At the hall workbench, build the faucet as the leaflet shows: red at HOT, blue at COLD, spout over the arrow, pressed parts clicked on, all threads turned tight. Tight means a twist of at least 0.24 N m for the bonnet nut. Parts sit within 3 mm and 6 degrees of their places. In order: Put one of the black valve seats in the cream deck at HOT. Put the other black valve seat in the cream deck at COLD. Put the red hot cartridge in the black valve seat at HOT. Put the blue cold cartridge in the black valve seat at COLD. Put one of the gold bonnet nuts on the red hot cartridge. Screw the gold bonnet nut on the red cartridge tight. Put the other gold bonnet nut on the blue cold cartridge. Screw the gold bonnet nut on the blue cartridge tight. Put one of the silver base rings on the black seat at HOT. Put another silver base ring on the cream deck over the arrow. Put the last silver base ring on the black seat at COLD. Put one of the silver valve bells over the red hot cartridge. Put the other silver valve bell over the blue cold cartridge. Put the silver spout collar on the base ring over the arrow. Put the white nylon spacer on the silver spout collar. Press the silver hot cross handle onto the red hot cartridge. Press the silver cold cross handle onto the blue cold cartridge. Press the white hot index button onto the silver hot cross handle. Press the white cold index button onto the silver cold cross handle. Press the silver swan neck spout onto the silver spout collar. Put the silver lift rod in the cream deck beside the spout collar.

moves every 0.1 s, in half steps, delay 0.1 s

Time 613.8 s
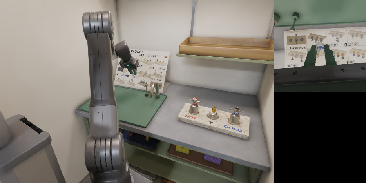C528 R493609518525585547412500547019e466518408

R589480436500538500500
R588484434500536500500
R588488434499536498500
R588494434499538498500
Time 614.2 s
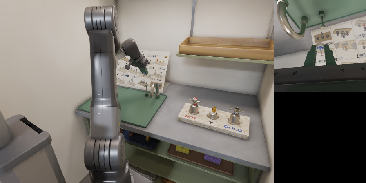C528 R512605504536585538428500570019e471515401

R588498434500538500500
R588498434502538499500
R588498434499538498500
R587498435499538498500
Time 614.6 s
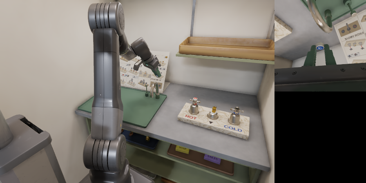C528 R532605490546585526451500587019e477513398

R586498434500536500500
R586500434500536500500
R586502434500538500500
R586504434499538498500
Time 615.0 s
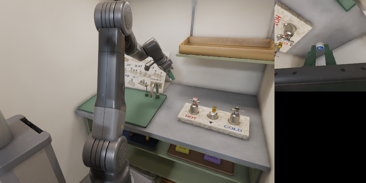C528 R551605476551585512477500597019e483514397

R584506432499538498500
R583508433500538500500
R584510435502536499500
R584510435499536498500
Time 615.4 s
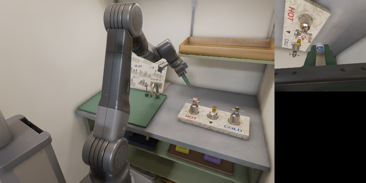C528 R569607461552585497506500600019e491516397

R583512433499538498500
R583516433500538500500
R581518434500536500500
R581518434499536498500
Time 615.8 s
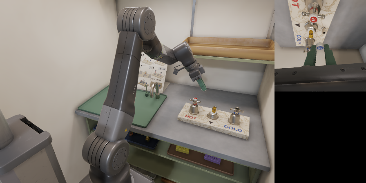C528 R588610447549585482533500594019e502520400

R581520434499538498500
R579520436500538500500
R579520436500536500500
R575518439501534497500
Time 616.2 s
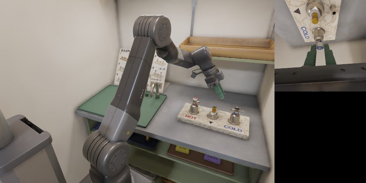C528 R605615433542585469558500581019e516528401

R558522453501526497500
R536522471499518498500
R514512485
R502502496500502500500
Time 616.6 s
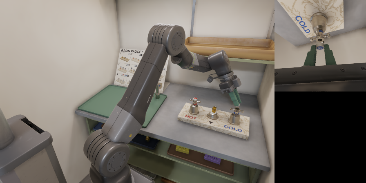C528 R617620424537585462572500569019e524533402

hold
R497498499
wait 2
R496498501
R494498502
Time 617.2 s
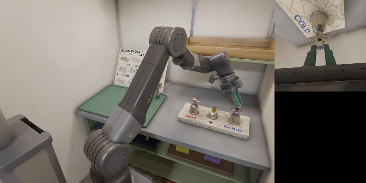C528 R617620424537585462572500569019e524533402

hold
hold
hold
R497500499500504500500
R497502499500508500500
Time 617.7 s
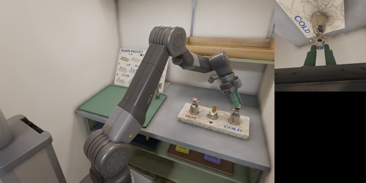C528 R616620424537585462572500569019e524534402

R499508498500510500500
R499510498500508500500
R499508498
R499502498
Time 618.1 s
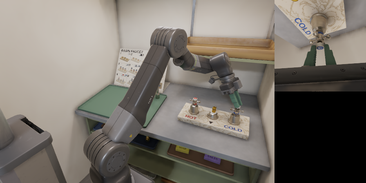C528 R617622424534585459576500564019e525535403

hold
R498500501
R496500501
hold
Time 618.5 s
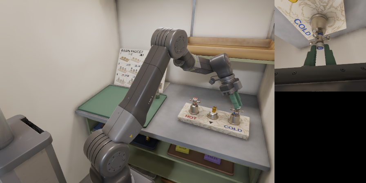C528 R617623424534585459576500564019e525536404

hold
R496500498
R498500497
R501500497501502502500
R499502498
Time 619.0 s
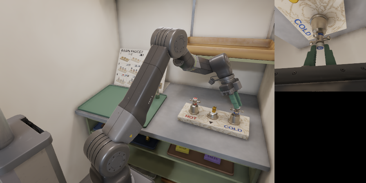C528 R616623424534585459576500564019e526536403

R497502499500500500500
hold
hold
R497510499
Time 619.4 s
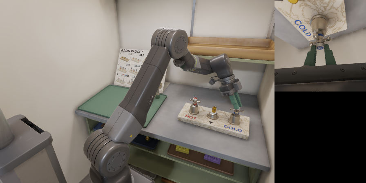C528 R616623424533585459577500564019e526536404

R497520499
R497518499
R497516499
R497506499
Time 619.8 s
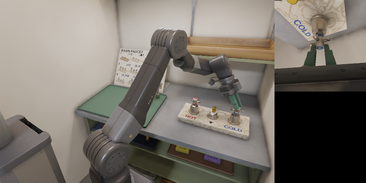C528 R617624424534585459577500564019e526536404

R497496499
R497494499
hold
hold
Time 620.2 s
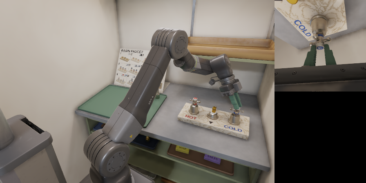C528 R617624424533585459577500564019e526536404

R497496499
R497498499500500500512
hold
hold
hold
